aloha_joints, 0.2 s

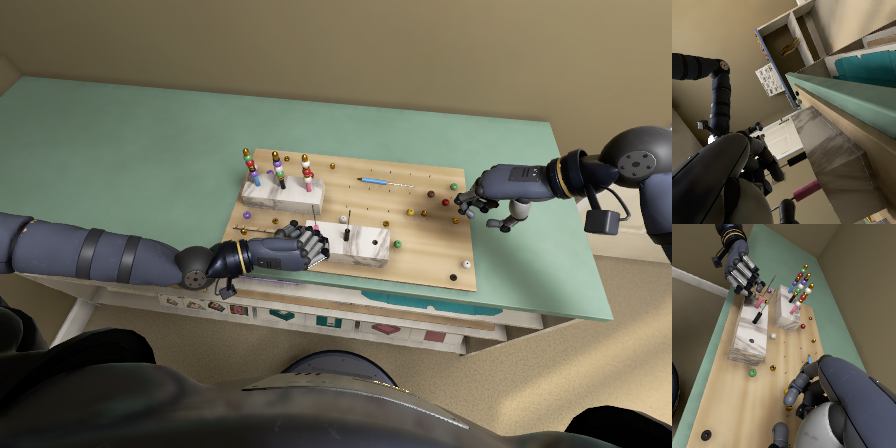R joints 28 56 -27 119 86 -77 -26, 422 -205 149, -7 4 -100, 37 93 1, 10, tips 18 29 106, 18 65 108, 6 44 74, -10 40 66, -22 39 60. L joints 57 64 -114 125 -100 -27 66, 394 90 96, 89 -40 -21, 40 91 -4, 10, tips 18 -29 106, 18 -65 108, 7 -44 74, -10 -40 65, -22 -40 59. Torso joints 714. Base. Head 8 60. Camera 116 9 609, 50 7 -86, 14 -99 0
[0.998, 1.119, -1.995, 2.180, -1.754, -0.478, 1.160, 0.11, 0.018, -0.029, 0.106, 0.018, -0.065, 0.108, 0.007, -0.044, 0.074, -0.010, -0.040, 0.065, -0.022, -0.040, 0.059, 0.481, 0.977, -0.463, 2.072, 1.503, -1.337, -0.445, 0.10, 0.018, 0.029, 0.106, 0.018, 0.065, 0.108, 0.006, 0.044, 0.074, -0.010, 0.040, 0.066, -0.022, 0.039, 0.060, 0.714, 0.000, 0.000, 0.000, 0.143, 1.044]

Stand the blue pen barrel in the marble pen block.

[0.993, 1.162, -1.985, 2.225, -1.696, -0.462, 1.141, 0.11, 0.017, -0.029, 0.106, 0.017, -0.065, 0.108, 0.007, -0.044, 0.074, -0.010, -0.040, 0.065, -0.021, -0.040, 0.059, 0.488, 0.903, -0.508, 2.052, 1.354, -1.282, -0.280, 0.10, 0.019, 0.029, 0.107, 0.018, 0.065, 0.108, 0.006, 0.044, 0.074, -0.010, 0.040, 0.066, -0.021, 0.039, 0.059, 0.714, 0.000, 0.000, 0.000, 0.143, 1.044]
